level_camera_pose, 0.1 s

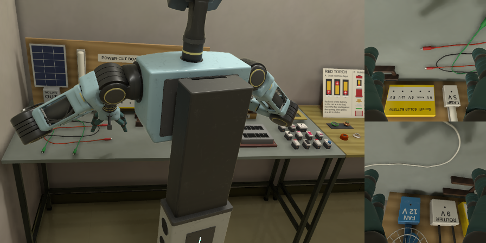R 149 720 1356, -16 90 41, -93 0 -38, 112, tips 19 -66 131, 19 66 131, -19 66 131, -19 -66 131. L -230 720 1183, -9 90 43, -98 -1 -19, 112, tips 19 66 131, 19 -66 131, -19 -66 131, -19 66 131. Base. Camera 874, 5 49 87, 99 -10 0
R537680589484590541407500462112t500500500i500500500m500500500r500500500 L442680546491590543402499481112t500500500i500500500m500500500r500500500 B500500500

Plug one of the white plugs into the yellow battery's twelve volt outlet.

B553512464
